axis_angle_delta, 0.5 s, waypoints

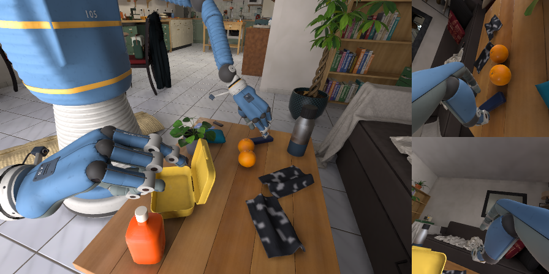R 699 -454 700, 70 53 -49, 55 5 84, 43, tips 26 27 198, 26 123 200, 11 70 120, -18 65 106. L 847 167 498, 33 36 -87, -73 68 0, 44, tips 26 -27 198, 26 -123 200, 11 -70 119, -19 -65 107. Camera 869 -707 971, -27 80 -53, 94 33 2

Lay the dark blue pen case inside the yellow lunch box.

right position: 0.0 0.0 0.0; rotation: 0.62 -0.45 0.64 0.1; gripper: 4.4; thumb: 0.1 0.0 0.0; index: 0.0 0.0 0.0; middle: 0.0 0.0 0.0; ring: 0.0 0.0 -0.1
left position: 0.2 0.2 -1.2; rotation: 0.57 -0.60 -0.57 0.6; gripper: 4.4; thumb: 0.0 0.0 0.0; index: 0.0 0.1 0.0; middle: -0.1 0.0 0.0; ring: 0.0 0.0 0.0
